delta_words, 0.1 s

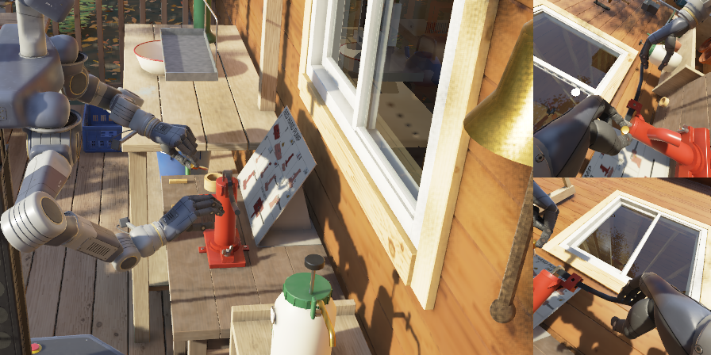R -78 893 1485, 79 38 48, 32 -93 20, 32, tips 15 23 124, 21 70 126, 4 70 125, -12 71 121, -27 73 109. L -145 873 1716, 66 75 -4, -57 54 62, 4, tips 17 -33 125, 16 -59 126, 7 -45 63, -10 -43 56, -22 -42 51. Base. Camera 1132, 3 47 88, 100 -6 0

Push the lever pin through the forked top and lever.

R right 0 open 1t500500501i500500500m500500500r500500500l500499500 L left 2 up 7 near 24 tipaway 6 cw 5 tipright 4 close 4t502479493i504521492m500500500r500500500l501500500 B500500500
